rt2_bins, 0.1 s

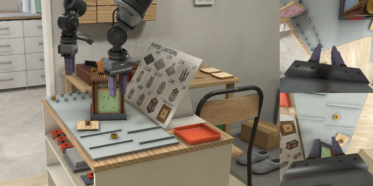R 354 -122 921, 0 0 -100, -97 -26 0, 35. L 276 217 923, 0 0 -100, -52 -86 0, 35. Base. Camera -182 -1397 1362, 42 85 -31, 90 -44 2

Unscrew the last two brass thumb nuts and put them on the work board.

0 131 134 136 128 128 102 159 132 121 136 127 128 87 159 128 128 128
